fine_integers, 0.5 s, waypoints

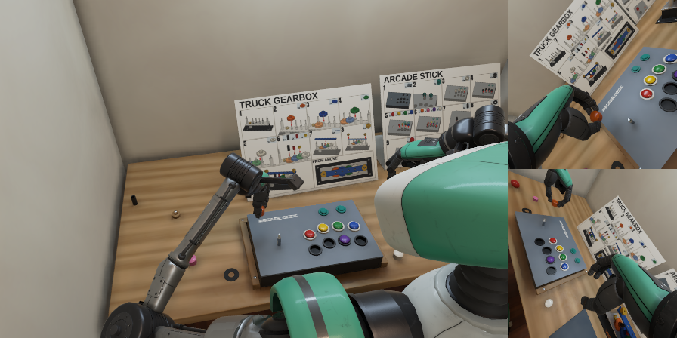R 421 -146 205, 0 0 -100, 80 61 0, 45, tips 15 17 124, 24 76 126, 6 77 125, -10 40 66, -21 39 60. L 473 192 146, 0 0 -100, -93 36 0, 17, tips 15 -30 124, 24 -63 125, 7 -62 125, -10 -43 56, -22 -42 51. Base. Camera -159 308 789, 77 -13 -63, -18 -98 -2
42064,-14633,20512,-13931,-28139,4,4481,1486,1701,12436,2385,7627,12564,595,7737,12495,-970,4015,6597,-2099,3872,5991,47284,19178,14649,-17798,25858,66,1687,1522,-3049,12416,2376,-6259,12503,670,-6215,12528,-1005,-4287,5571,-2196,-4151,5064,0,0,0

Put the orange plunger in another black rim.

42069,-14645,20508,-13931,-28139,-5,4507,1522,1653,12467,2383,7643,12566,592,7741,12491,-979,4034,6549,-2071,3865,5998,40877,8970,13204,-15785,27118,56,202,1606,-4292,12051,2272,-5709,12359,629,-5665,12283,-1018,-4312,5561,-2120,-4067,5108,-1,2,0
